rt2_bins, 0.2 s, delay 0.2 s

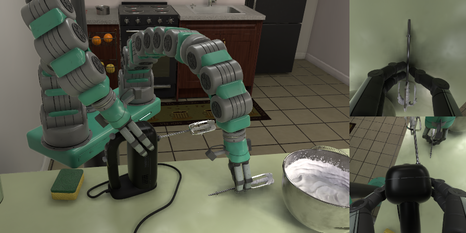R 477 -328 149, 29 46 -84, 85 -53 0, 72, tips 0 -45 145, 12 44 147, -12 45 146. L 722 -198 19, 22 0 -97, -67 73 -16, 4, tips 0 11 145, 12 -11 146, -12 -10 146. Camera 925 -913 612, -45 76 -47, 85 52 3

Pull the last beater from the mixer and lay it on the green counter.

0 128 128 128 128 128 128 139 128 128 128 128 128 128 128 128 128 127 128 151 128 128 128 214 128 132 128 128 125 128 128 125 128
